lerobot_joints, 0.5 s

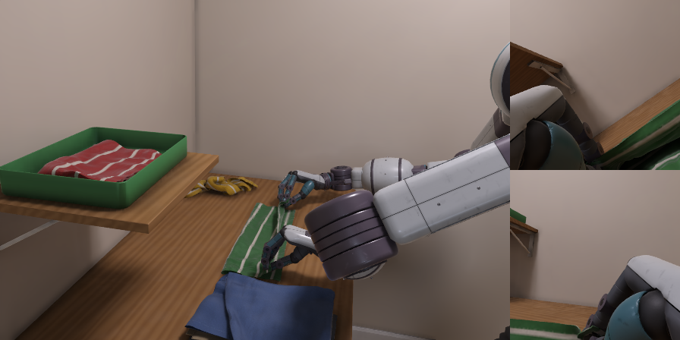R joints 14 43 -1 78 139 -40 -72, 670 -461 49, 48 64 -60, 77 2 64, 0, tips 20 46 154, 30 60 154, 6 59 154. L joints 82 19 -120 106 -19 -98 117, 639 -47 44, 66 7 -75, -75 -1 -66, 0, tips 21 -47 154, 31 -63 155, 6 -62 155. Torso joints 525. Base. Camera 468 974 669, 20 -92 -33, -97 -23 4
{"right_j1.pos": 14.3, "right_j2.pos": 43.3, "right_j3.pos": -0.7, "right_j4.pos": 78.1, "right_j5.pos": 139.0, "right_j6.pos": -39.6, "right_j7.pos": -71.5, "right_grip.pos": 0, "right_thumb_x.pos": 20.3, "right_thumb_y.pos": 45.9, "right_thumb_z.pos": 153.9, "right_index_x.pos": 29.7, "right_index_y.pos": 60.5, "right_index_z.pos": 154.2, "right_middle_x.pos": 6.3, "right_middle_y.pos": 59.5, "right_middle_z.pos": 153.9, "left_j1.pos": 82.0, "left_j2.pos": 19.4, "left_j3.pos": -119.8, "left_j4.pos": 105.6, "left_j5.pos": -18.5, "left_j6.pos": -97.7, "left_j7.pos": 116.7, "left_grip.pos": 0, "left_thumb_x.pos": 20.8, "left_thumb_y.pos": -47.4, "left_thumb_z.pos": 154.0, "left_index_x.pos": 30.8, "left_index_y.pos": -62.8, "left_index_z.pos": 155.0, "left_middle_x.pos": 5.9, "left_middle_y.pos": -61.8, "left_middle_z.pos": 155.2, "t1.pos": 525.3, "forward.pos": 0.0, "left.pos": 0.0, "turn_left.pos": 0.0}

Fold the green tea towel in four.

{"right_j1.pos": 21.0, "right_j2.pos": 46.9, "right_j3.pos": -6.4, "right_j4.pos": 76.7, "right_j5.pos": 137.5, "right_j6.pos": -38.2, "right_j7.pos": -63.8, "right_grip.pos": 0, "right_thumb_x.pos": 23.3, "right_thumb_y.pos": 62.7, "right_thumb_z.pos": 147.8, "right_index_x.pos": 29.4, "right_index_y.pos": 50.2, "right_index_z.pos": 150.4, "right_middle_x.pos": 6.5, "right_middle_y.pos": 55.8, "right_middle_z.pos": 151.9, "left_j1.pos": 86.1, "left_j2.pos": 20.6, "left_j3.pos": -117.1, "left_j4.pos": 106.1, "left_j5.pos": -13.2, "left_j6.pos": -93.6, "left_j7.pos": 114.8, "left_grip.pos": 0, "left_thumb_x.pos": 22.7, "left_thumb_y.pos": -64.8, "left_thumb_z.pos": 148.3, "left_index_x.pos": 29.3, "left_index_y.pos": -50.9, "left_index_z.pos": 150.3, "left_middle_x.pos": 6.5, "left_middle_y.pos": -56.3, "left_middle_z.pos": 152.7, "t1.pos": 525.6, "forward.pos": 0.0, "left.pos": 0.0, "turn_left.pos": 0.0}
